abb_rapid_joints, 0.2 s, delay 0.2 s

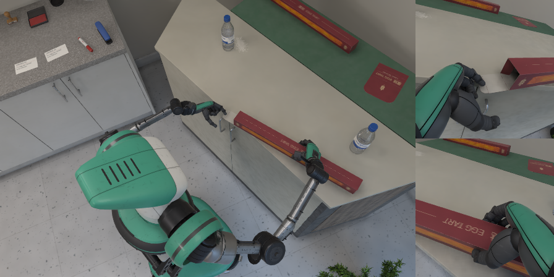R joints 42 35 -25 78 72 -63 7, 602 -179 43, -9 53 -84, 97 24 5, 50, tips 16 17 124, 21 81 125, 5 81 125, -11 81 121, -28 81 109. L joints -3 41 -3 115 60 -44 42, 479 192 13, 15 -75 -64, -98 -20 0, 43, tips 16 -7 125, 15 -86 126, 6 -43 74, -10 -40 66, -22 -40 59. Torso joints 315. Base. Camera 21 -415 1413, 22 37 -90, 74 -67 -9
T_ROB_R: MoveAbsJ [42.5,34.5,-25.5,78.1,72.5,-62.8,6.6], vmax, fine, tool0;
T_ROB_R: g_MoveTo 49.7;
T_ROB_R: Set_thumb [16.0,16.5,123.9];
T_ROB_R: Set_index [21.3,81.4,125.2];
T_ROB_R: Set_middle [4.9,81.1,124.9];
T_ROB_R: Set_ring [-11.4,80.7,120.8];
T_ROB_R: Set_little [-27.6,81.0,109.1];
T_ROB_L: MoveAbsJ [-3.4,41.0,-2.7,115.3,60.0,-44.3,41.6], vmax, fine, tool0;
T_ROB_L: g_MoveTo 43.2;
T_ROB_L: Set_thumb [15.6,-6.8,124.7];
T_ROB_L: Set_index [15.1,-86.5,125.7];
T_ROB_L: Set_middle [6.2,-43.5,74.1];
T_ROB_L: Set_ring [-9.8,-40.3,66.0];
T_ROB_L: Set_little [-21.7,-39.5,59.4];
Set_torso [314.8];
Set_base [0.0,0.0,0.0];

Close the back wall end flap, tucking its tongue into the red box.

T_ROB_R: MoveAbsJ [42.3,34.3,-25.7,77.5,72.3,-62.7,6.2], vmax, fine, tool0;
T_ROB_R: g_MoveTo 34.6;
T_ROB_R: Set_thumb [11.8,32.1,121.4];
T_ROB_R: Set_index [21.0,70.8,124.3];
T_ROB_R: Set_middle [5.1,76.2,124.3];
T_ROB_R: Set_ring [-11.4,78.9,120.5];
T_ROB_R: Set_little [-27.7,81.6,109.2];
T_ROB_L: MoveAbsJ [-7.0,42.8,3.1,112.9,77.8,-43.2,31.3], vmax, fine, tool0;
T_ROB_L: g_MoveTo 42.7;
T_ROB_L: Set_thumb [15.5,-6.9,124.7];
T_ROB_L: Set_index [15.0,-86.1,125.9];
T_ROB_L: Set_middle [6.2,-43.4,74.1];
T_ROB_L: Set_ring [-9.8,-40.3,66.1];
T_ROB_L: Set_little [-21.6,-39.5,59.5];
Set_base [0.0,0.1,0.0];
